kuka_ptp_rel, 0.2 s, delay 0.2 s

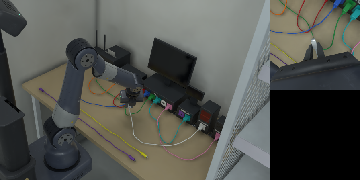R joints 16 22 103 27 49 -84, 464 -37 878, 23 29 -93, 78 -63 -1, 16. Torso joints 401. Base. Camera -528 -834 1969, 62 48 -61, 66 -75 8

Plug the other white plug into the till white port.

PTP_REL {A1 -0.03, A2 3.26, A3 -4.33, A4 -4.82, A5 -3.81, A6 17.78}
GRIP(0.0)
